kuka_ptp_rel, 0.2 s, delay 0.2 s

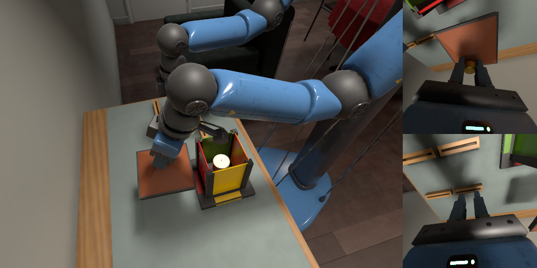R joints -21 28 72 -2 -95 19, 590 -31 160, 9 0 -100, -3 100 0, 22. L joints 1 26 86 9 -94 -28, 648 189 233, 30 -16 -94, 49 87 1, 27. Torso joints 845. Base. Camera 632 480 661, -16 -61 -78, -97 25 0

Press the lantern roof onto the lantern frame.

R: PTP_REL {A1 0.02, A2 0.14, A3 -0.31, A4 0.01, A5 0.13, A6 -0.01}
L: PTP_REL {A1 -0.83, A2 -6.74, A3 9.39, A4 0.00, A5 -2.46, A6 2.41}
L: GRIP(0.0)
